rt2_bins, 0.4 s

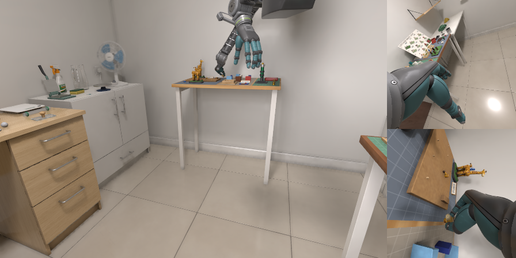R 222 -646 867, -53 -45 -72, 61 -79 4, 4, tips 15 32 124, 16 59 126, 7 44 65, -10 41 57. L 272 409 1017, 7 -4 -100, 27 -96 6, 96, tips 15 12 123, 21 -106 124, 4 -106 125, -13 -107 122. Base. Camera 443 1232 1063, 3 -94 -34, -100 -1 -3

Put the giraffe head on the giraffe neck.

0 150 141 145 99 91 186 255 128 128 128 128 128 128 128 129 127 128 128 128 128 128 128 128 128 128 0 128 128 128 128 128 128 128 128 128 128 128 128 128 128 128
